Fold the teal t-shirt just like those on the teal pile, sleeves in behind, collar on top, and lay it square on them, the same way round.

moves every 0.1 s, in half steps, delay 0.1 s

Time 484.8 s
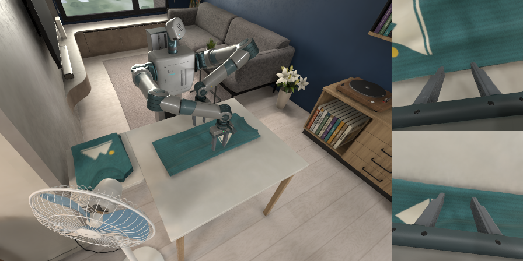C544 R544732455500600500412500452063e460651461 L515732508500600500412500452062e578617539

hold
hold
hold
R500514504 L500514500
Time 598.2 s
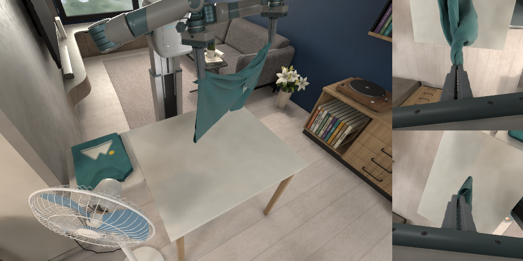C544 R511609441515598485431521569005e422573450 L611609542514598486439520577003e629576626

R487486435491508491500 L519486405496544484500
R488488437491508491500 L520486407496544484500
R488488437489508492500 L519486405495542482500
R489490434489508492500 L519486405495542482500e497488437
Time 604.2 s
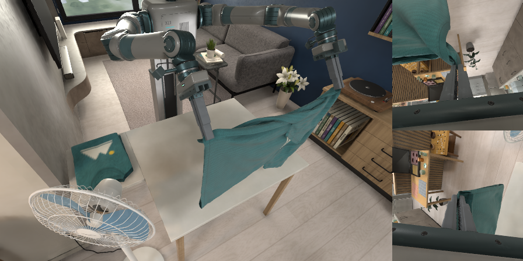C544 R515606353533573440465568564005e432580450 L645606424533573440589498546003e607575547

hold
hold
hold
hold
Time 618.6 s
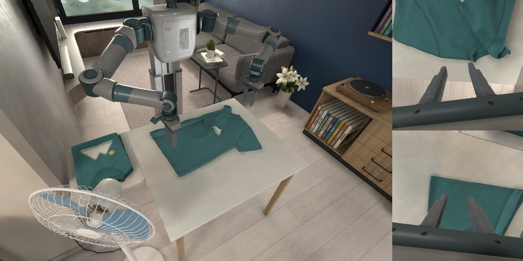C544 R477704436500600500445500583049e394625453 L595704528500600500435500576050e630622604

R498552501e504556500 L498552501e500554496
R498552501e506554499 L498552501e500554496
R498552501e506556499 L499552503e500554496
R498552501e506556499 L499552503e501556497
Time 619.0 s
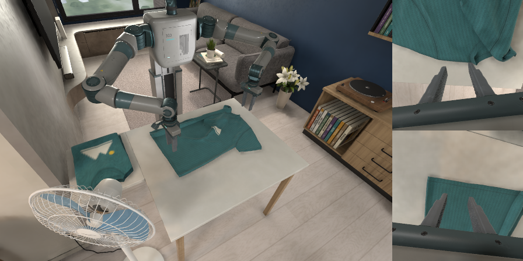C544 R477713436500600500445500583049e394634453 L594713528500600500435500576050e630630604

R499552503e504558500 L499552503e501558497
R499546503e504556498 L498548501e501556497
R498534501e504546498 L498536501e501546497
R498520501
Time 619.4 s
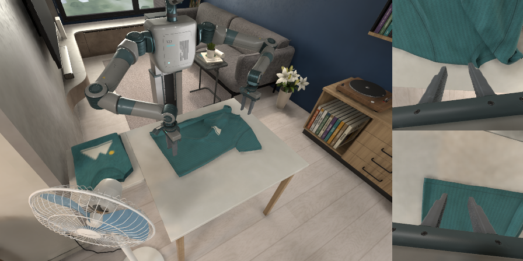C544 R477721436500600500445500583049e394642453 L595721528500600500435500576050e630639604

hold
hold
hold
R500524500 L500524500500498500500
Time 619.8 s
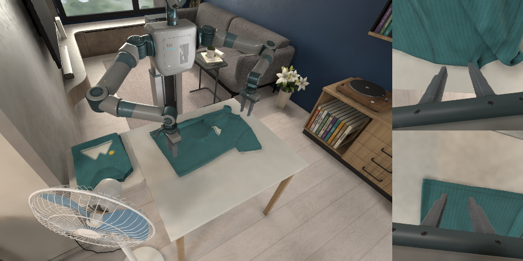C544 R477724436500600500445500583049e394646453 L595724528500600500435500576050e630642604

R502548499 L500550500
R502568499 L500568500500496500500
R502570499 L499570498
R499566498 L500564500499496498500
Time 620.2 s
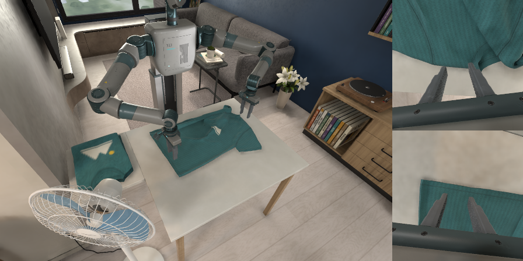C544 R477729436500600500445500583049e395649453 L595730527500600500434500575050e629645603

R499556498 L500558500
R498548501 L498548501
R498538501 L498540501500498500500
R499530503 L498530501
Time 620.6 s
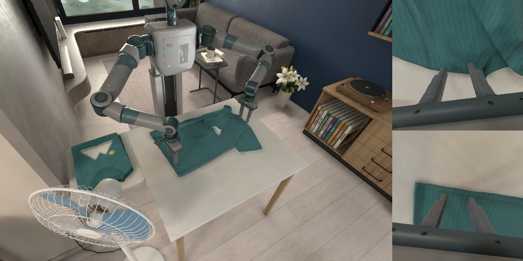C544 R477739436500600500445500583049e396654454 L595740527500600500433500574050e628650602

R498522501 L498524501
R500518500 L501518502
R498514501 L501514502
R498512501 L500510500
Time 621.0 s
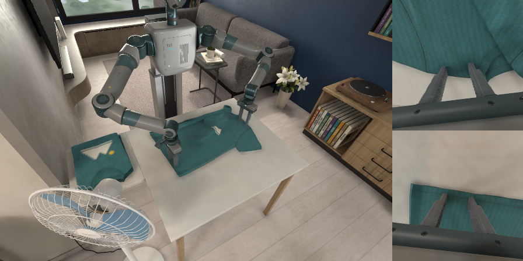C544 R477744436500600500445500583049e397656455 L595744527500600501432500574050e628652602

hold
L500510500
hold
hold
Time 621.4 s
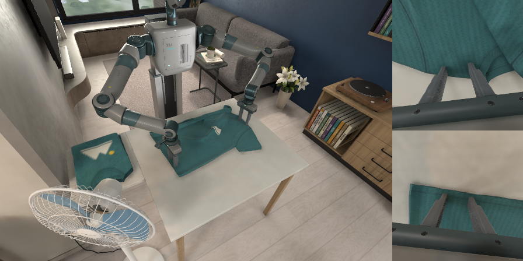C544 R477744436500600500445500583049e397656455 L595745527500600500432500574050e628653601

R498508501500500500494 L501508502499500498492
hold
hold
hold
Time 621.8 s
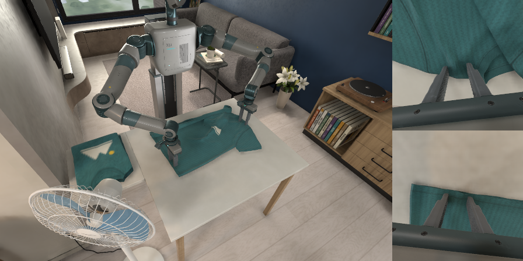C544 R477744436500600500445500583044e397656455 L595745527500600500432500574043e627653601

R499508503500500500493 L499510503500500500494
hold
R499508503500500500494 L499508503500500500493
hold
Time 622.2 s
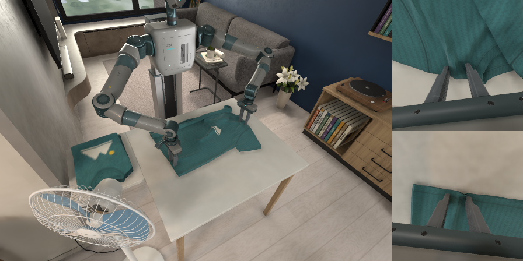C544 R477744436500600500445500583032e397656455 L595745527500600500433500574031e628653601

R498508501500500500493 L501508502499500498493
hold
R496508502500500500493 L501510502500500500494
hold
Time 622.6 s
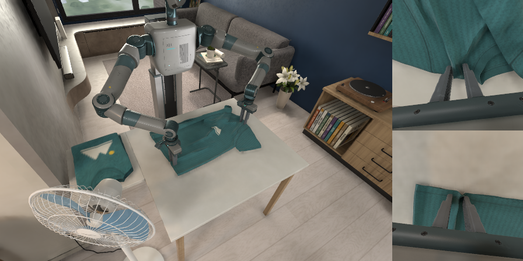C544 R477744436501600500445500583019e397656455 L595745527500600500433500574020e628653602

R497508504501500502493 L499510503500500500493
hold
R499510503501500502495 L499508503499500498494
hold
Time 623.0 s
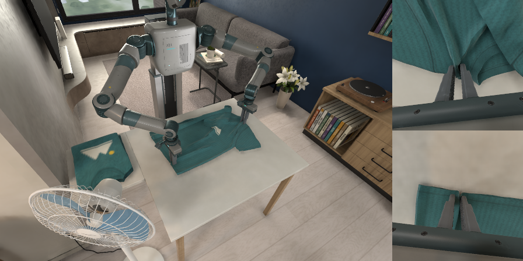C544 R477744436500600500445500583009e397656455 L595745527500600500433500574007e628653602

R499508503500500500495
R497508504500500500495
hold
hold
hold
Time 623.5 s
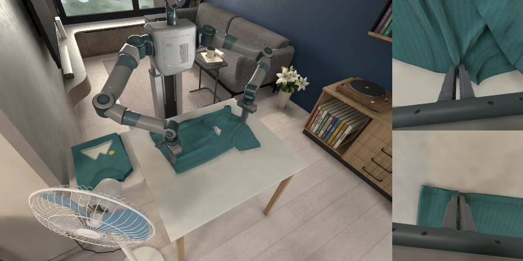C544 R477744436500600500445500583004e397656455 L595745527500600500433500574007e628653602

R496510502500500500490
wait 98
R496500502500496500500 L501500502500502500500
R496490502500494500500 L501490502500506500500
R496478500500492500500 L503478501500508500500
R496468500500492500500 L502466499500510500495
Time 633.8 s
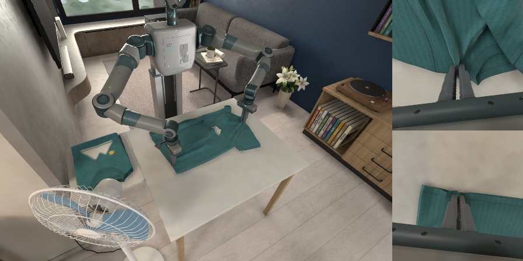C544 R477744436500600500444500583004e397656455 L595745527500600500433500575007e628653602

R496458500500494500500 L503456496500510500500
R497456499500494500500 L503454496500508500500
R497454499 L504452494500508500500
R496454497 L505452493500506500500
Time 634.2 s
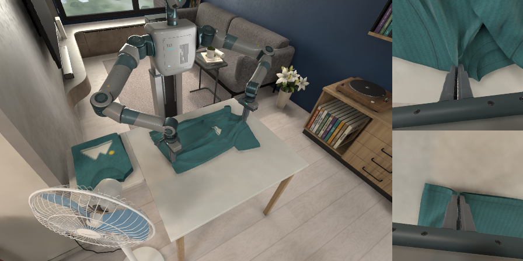C544 R477739435500600500441501581004e395653454 L595739527500600500437500578004e628650603

R496450497500498500500 L505448493500506500500e504472491
R495446496 L507446492499506498500
R495442496499500498500 L507440487499506498500
R496438493497500499500 L508438485498506496500
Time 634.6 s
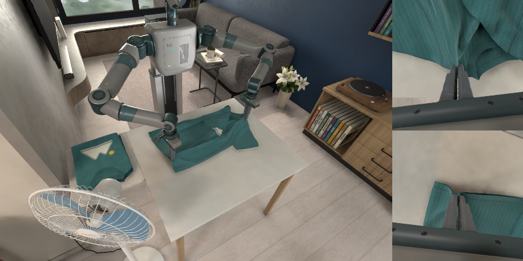C544 R477731435500600500440500580004e394650454 L597731525500600499440500580004e629646602

R497434490495502498500 L511434481496506497500
R499432489494502496500e491464496 L513432478495506496500
R498428487494502496500 L514428475494506496500
R499424485493502495500 L517424471493504495500
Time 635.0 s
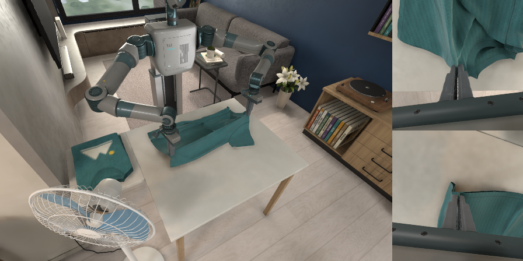C544 R476721433502600498440503580004e392645453 L598721522501600498443503582004e630641602

R498422483493504495500 L518420469490504494500
R497418481492504493500 L519416468490504494500
R499414480490506494500 L520414465489504492500
R499412480489506492500 L522412464489504492500
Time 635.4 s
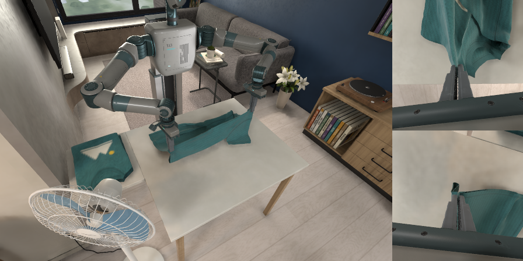C544 R476709430505600494442508581004e390639453 L601709517504600493445508583004e630637601

R500408478489508492500 L522408460489502492500e501462484
R498410479489508492500 L521410462489502492500e500460482
R498432483 L515432472
L508462485
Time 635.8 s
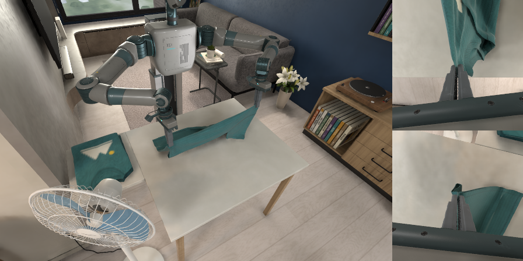C544 R476695427508599488446515583004e387633453 L605695511508599487446515583004e630631599

R499484498 L502484495
hold
R499496503497500499500
hold
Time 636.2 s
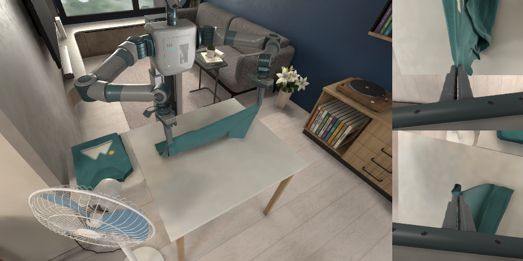C544 R476691426509599486447517583004e387631453 L606690509509599486447517583004e630629598

hold
R498498501
hold
hold
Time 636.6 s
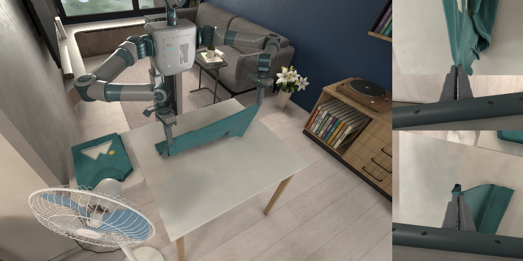C544 R476690426510598485447518583004e387631453 L606690509509599486447517583004e630629598

hold
hold
hold
hold
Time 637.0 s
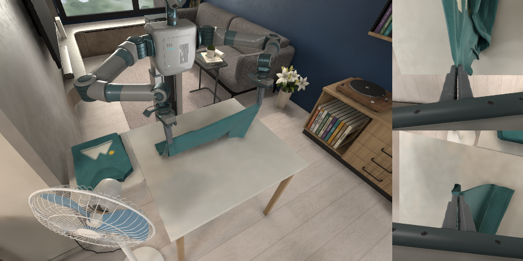C544 R476690426510598485447518583004e387631453 L606690509509599486447517583004e630629598

hold
hold
hold
hold
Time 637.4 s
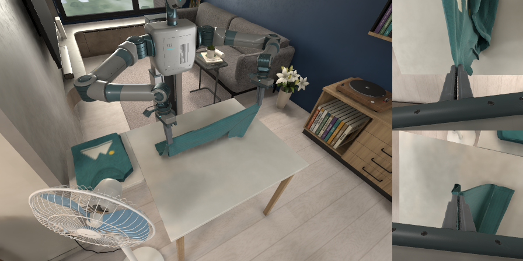C544 R476690426510598485447518583004e387631453 L606690509509599486447517583004e630629598

hold
hold
hold
hold
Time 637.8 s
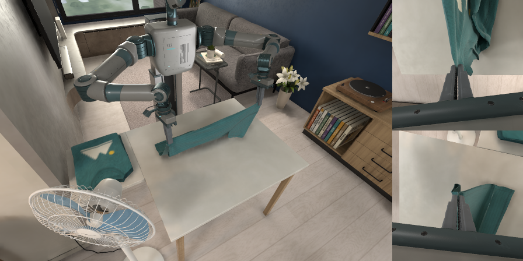C544 R476690426510598485447518583004e387631453 L606690509509599486447517583004e630629598

hold
hold
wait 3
R500472496497502499500 L504470494496500497500
R500444491494502496500 L510444484494502496500
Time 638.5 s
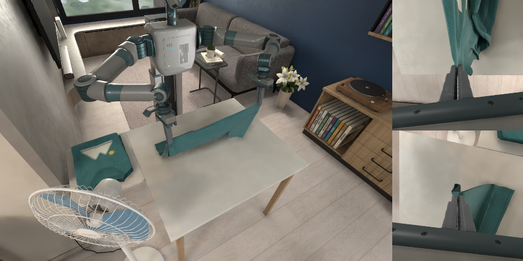C544 R476690426510598485447518583004e387631453 L606690509509599486447517583004e630629598

R502420486491504496500 L512420476490502494500
R502412486490504494500 L513414473490504494500
R502412486490504494500 L513412473490504494500
R503414483491502496500 L515412472490504494500
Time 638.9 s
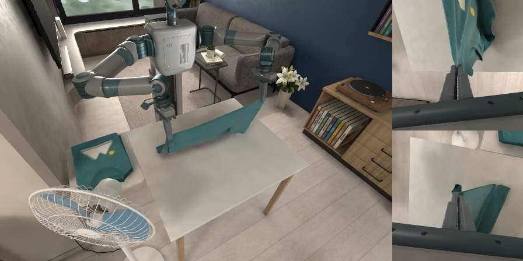C544 R477679423512597481449523583004e386627453 L608679505512597481449522583004e630625597

R503414483491502496500e506460499 L515412472490502494500
R504414482491502496500e504458500 L513412473490502494500
R504414482490502494500 L513414473490502494500
R504416482490502494500 L513416473490502494500
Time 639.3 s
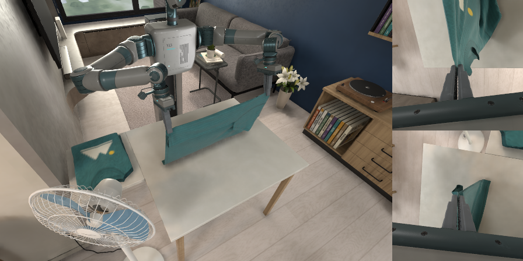C544 R478666420514596476451528582004e386621453 L611666500514596476451528582004e630620595

R504416482490502494500 L513416473490502494500e493462481
R504418482491502496500 L513418473490502494500
R506418481491502496500 L513418473492502493500
R506418481491502496500 L513418473492502493500
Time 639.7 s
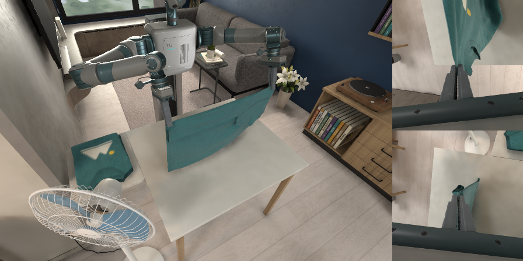C544 R479653417517594471452533581004e387615453 L613653496517594471453533581004e629615592

R505420479491502496500 L513418473490502494500
R505420479491502496500 L513420473491502496500
R505422479491504496500 L513420473491502496500
R508420480491502496500 L513422473491500496500
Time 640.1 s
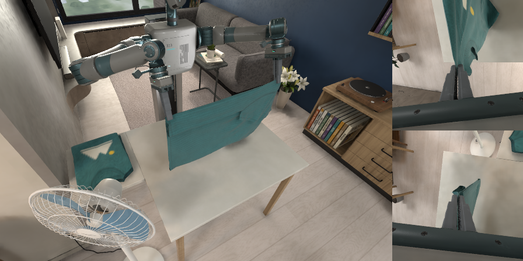C544 R480640414519593467454538580004e389610453 L615640491519592467455538580004e628610589

R507422478491502496500 L513422473490500494500
R507422478488502495500 L513424473490500494500
R507424478 L513422473492502493500
R507424478491502496500 L513424473492502493500e485462474
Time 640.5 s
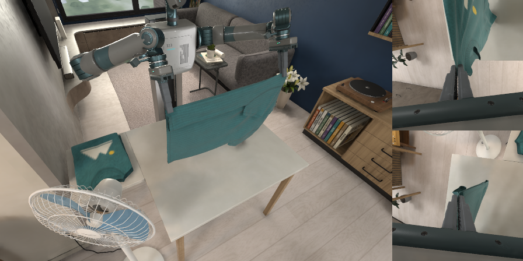C544 R481628410521590463456543579004e392605453 L617628486521590462456543579004e626605586

R509426478491502496500 L513424473493502495500
R508426476491502496500 L513426473491500496500
R508428476491502496500 L513426473491500496500
R509430478491500496500 L511430474491500496500
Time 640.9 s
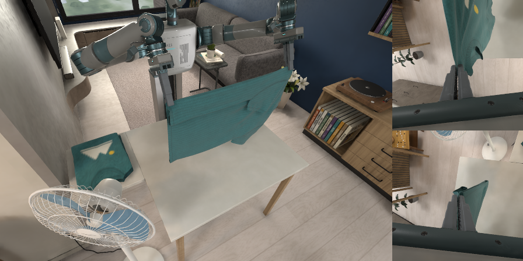C544 R483617406523588459458547577004e395599454 L620617481523588459458547577004e623599582

R505448484 L509450482
hold
L502488499
hold
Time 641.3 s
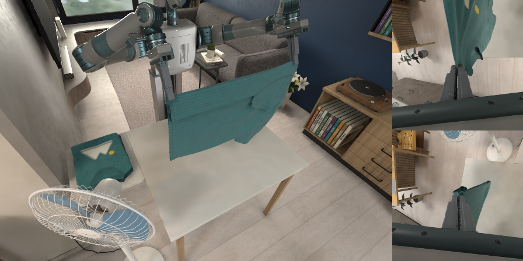C544 R484609403524587456458550576004e398595454 L621609478524587456458550576004e621595579

L499496503499500498500
hold
hold
hold
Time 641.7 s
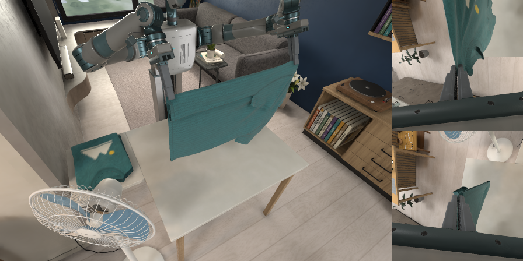C544 R484609403524587456458550576004e398595454 L621609478524586456459550576004e621595579

R496496502
hold
hold
hold
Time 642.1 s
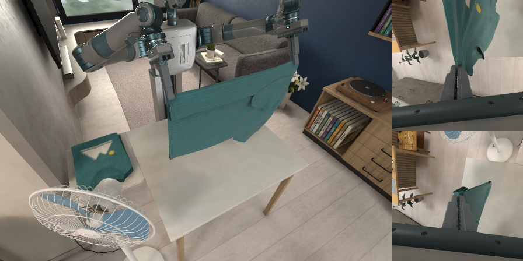C544 R484609403524587456458550576004e398595454 L621609478524586456459550576004e621595579

R496498502
hold
hold
hold
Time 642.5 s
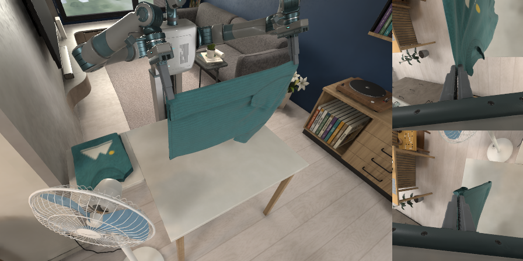C544 R484609403524587456458550576004e398595454 L621609478524586456459550576004e621595579

hold
hold
hold
hold
hold
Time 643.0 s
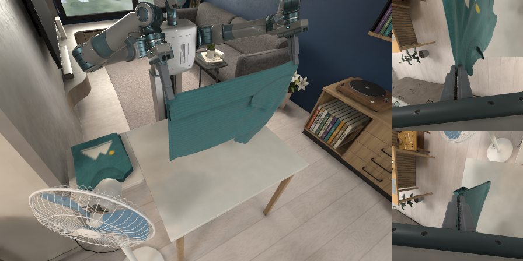C544 R484609403524587456458550576004e398595454 L621609478524586456459550576004e621595579

hold
hold
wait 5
R496506506 L497506508
R493514513 L493514513
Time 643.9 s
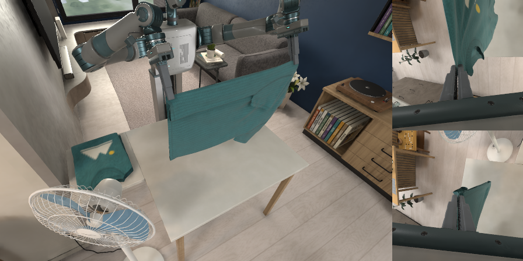C544 R484609403524587456458550576004e398595454 L621609478524586456459550576004e621595579

R489522519 L491522518500500500500
R489524522501500502500 L489524522501500502500
R487528522 L488528524
R486532525 L486530525503500501500
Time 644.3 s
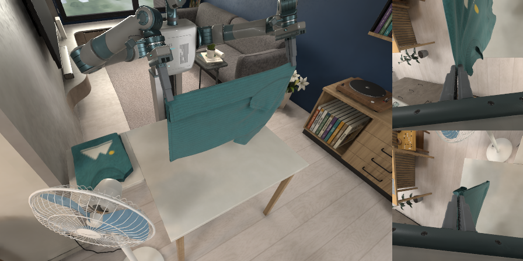C544 R483613406524587456458550576004e396597454 L620613481524587456459550576004e623597581

R483536529503500501500 L486534530503500501500
R481538532504500503500 L482538531505500502500
R478542536505500502500 L481542537
R476546541506500504500 L478546540506500504500
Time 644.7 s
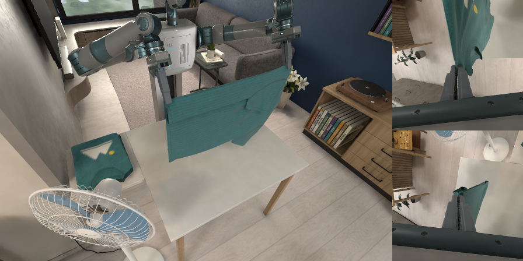C544 R480619410523587457458549577004e392600455 L618619485524587458458548577004e624600584

R476552546506500504500e473520505 L476550546506500504500e513520529
R474554549507500505500 L474554549507500505500
R472556550509502504500 L473558552507500505500
R471558553509502504500 L471558553509500504500
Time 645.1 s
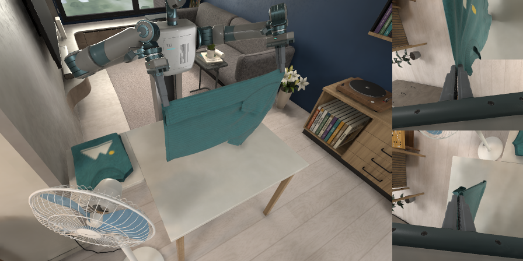C544 R477627417521589460457545578004e387604455 L614627491522589460457545578004e626603589

R469560554509500504500 L470560556509500504500
R469560554509500504500 L470560556509500504500
R469560554509500504500 L470560556509500504500
R472558555509500504500 L471558553509500504500
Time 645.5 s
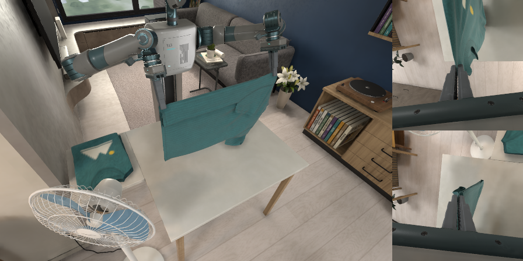C544 R472637425519591464456541580004e382608456 L610637500520591464456541580004e628607595

R471558553509500504500 L473558552509500504500
R472556550509500504500 L472556550509500504500
R473554548509500504500 L474554549509500504500
R474550547509500504500 L474552547509500504500
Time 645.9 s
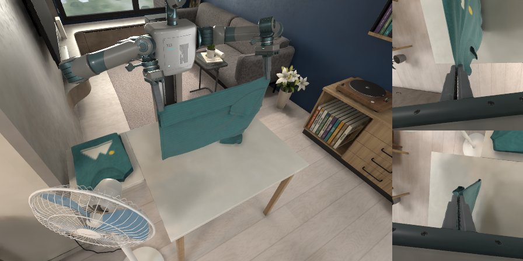C544 R468646433517593468456536582004e377612458 L605646508518593469455536582004e630612600

R473550545507500505500 L476550546507500505500e505516527
R475550544507500505500 L478550545507500505500
R475550544507500505500 L476548546507500505500
R475548544509500504500 L475548544509502504500
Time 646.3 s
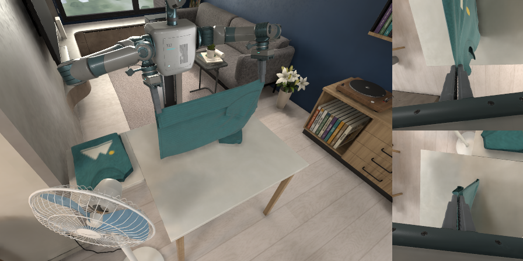C544 R464655439515595472455532583004e373615459 L602655515516595472454532583004e631614604

R475548544509500504500e479516508 L477548543509500504500
R477546543509500504500e479512508 L477548543509500504500
R477548543507500505500 L477548543509500504500
R477546543507500505500 L477546543
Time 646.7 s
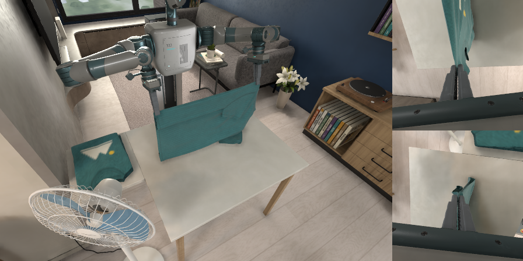C544 R460663446513596476454527585004e370618460 L598663521513596477454527585004e631617608

R476546541507500505500 L477546543506500504500
R476544541509500504500 L478546540506500504500
R478544540 L478544540509500504500
R478546540508500503500 L478544540509500504500
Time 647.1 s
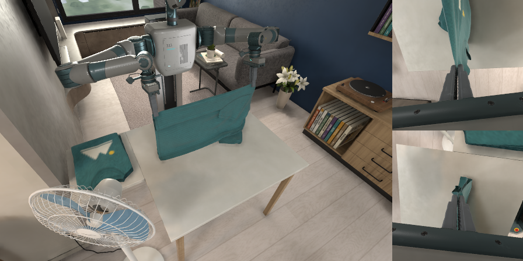C544 R457670453510597480453522586004e367621461 L595670527511597480453523585004e631621611

R478546540507500505500 L478544540509500504500
R477544539509500504500 L478544540509500504500
R477542539509500504500 L480544539509500504500
R478540536509500504500 L481540537507500505500
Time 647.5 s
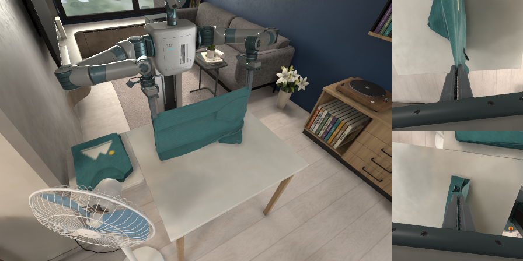C544 R454678459509598484453518586004e365624463 L591678533509598485453518586004e631623614

R485528528 L485528528
hold
R497504508
hold
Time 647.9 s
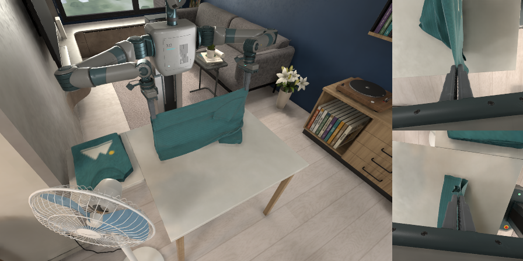C544 R452682462507599487453514587004e363626464 L589682537507599487452515587004e631625616

hold
hold
hold
hold
